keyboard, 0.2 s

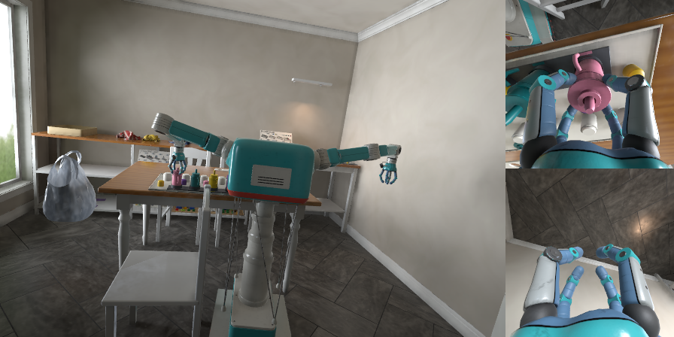R 922 316 1715, -1 100 -1, 31 1 95, 31, tips 0 -22 123, 22 0 123, 0 22 123, -22 0 123. L -432 393 1659, -1 100 1, -74 0 -67, 52, tips 0 32 122, 33 0 122, 0 -34 122, -33 0 122. Base. Camera 509, 2 19 98, 99 -12 0

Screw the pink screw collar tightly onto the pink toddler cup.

L> f1 s1 e15 x15
